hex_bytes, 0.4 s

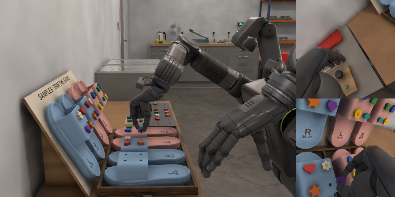R -24 319 911, 1 100 0, -73 0 68, 6, tips 15 32 124, 16 62 125, 7 44 65, -10 42 58, -22 41 53. L 162 248 492, 0 100 0, 100 0 2, 96, tips 15 12 123, 21 -106 124, 4 -106 125, -13 -107 122, -28 -104 102. Base. Camera 432, 0 24 97, 100 0 0

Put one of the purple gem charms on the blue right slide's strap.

8527BE8047F5801810FFF8008008008008008008008008008008008008008008008058017FE800800800000800800800800800800800800800800800800800800800800800800
